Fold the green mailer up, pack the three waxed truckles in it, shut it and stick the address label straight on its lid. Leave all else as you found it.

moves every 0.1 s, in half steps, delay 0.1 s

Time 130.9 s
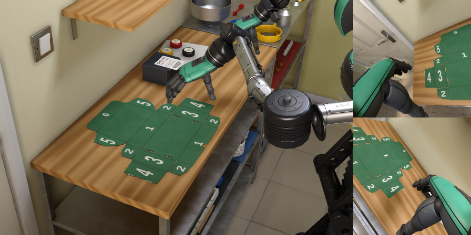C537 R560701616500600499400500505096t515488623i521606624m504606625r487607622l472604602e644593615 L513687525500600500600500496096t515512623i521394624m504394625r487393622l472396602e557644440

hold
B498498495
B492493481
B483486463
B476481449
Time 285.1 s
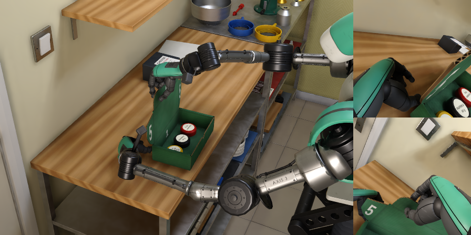C537 R489704549476597510411474537001t515534624i516556626m506544574r490541566l479539560e586690587 L478750547556553564576500435017t515476624i515431626m506457574r490460566l479461560e543720461

R500498500t500504500
Rt501504499i501496499
Rt501513496i502487495m500500498r500500498l500500498
Rt503521491i504478490m500500497r500500497l501500497
R502498499502500508500t503524490i505477488m500500497
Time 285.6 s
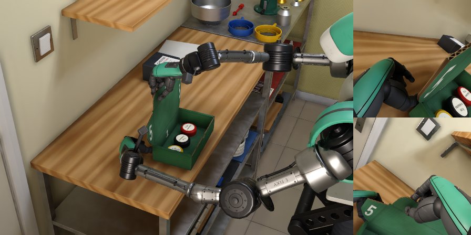C537 R489704549477597510411475537000t515537624i517551625m506544574r490541566l479539560e586690587 L479750547555553564576500435017t515475624i515431626m506457574r490460566l479461560e544720460

R506500498507500517500t503525489i505476488m500500497r500500497l501501497
R512500497513500530500m500500497r500500497
R515502496518500541500m500500497l500500498
R519506493520498548500m500500497r500500497l500500498 L502500499
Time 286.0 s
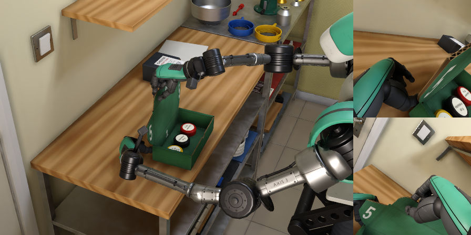C537 R489704548465593515415462536000t515538624i517550625m506544570r490541562l479540556e588693589 L479750547555553564576500435016t515475624i515431626m506457574r490460566l479461560e544720460

R521510492521498550500
R523514491521500550500m500500497r500500497l500501498e524530520 Lt501502500
R521520492521500550500e520528513
R519524493521500550500m500500497r500501498l500501498e518532505
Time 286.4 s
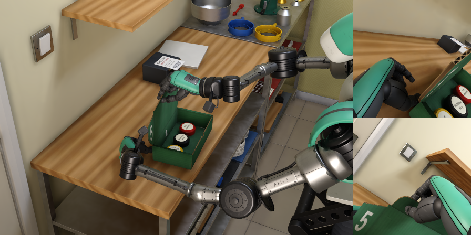C537 R493704547435571527434430527000t515538624i517550625m506544566r490540559l479540554e593700595 L479750546555553564576500435016t515474624i515431626m506457574r490460566l479461560e544720460

R515530494521500550500e514532498
R511532495521500550500e508530491
R507534496521500550500t503523490m500501499r499501499l500501499e503528482 Lt501504500
R501532498519500545500e498522478
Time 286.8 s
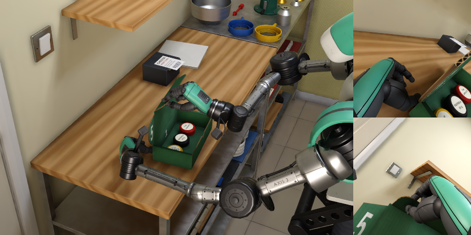C537 R496707546414538535465407515000t515539623i517551625m506544564r491541557l478541552e596706595 L479750546555553564576500435015t515474624i515431626m506457574r490460566l479461560e544720460

R499526498516500535500
R499520498510500522500t503521491r500501499 Lt501505501
hold
hold
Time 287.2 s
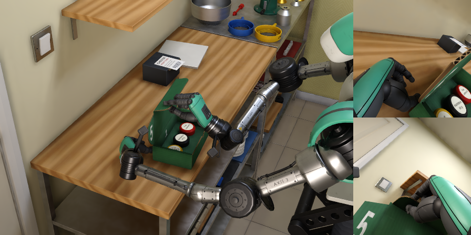C537 R497710546408509538492400504000t515540623i517552626m506545563r490542556l478542551e596709591 L479750547556553564576500435016t515475624i515431626m506457574r490460566l479461560e544720460

hold
R498516501503502503500t501511496i502486494
R502524499505502509500t500499500i500499500
R502534499504500505500i500501500 L500500500500500500500t501505501
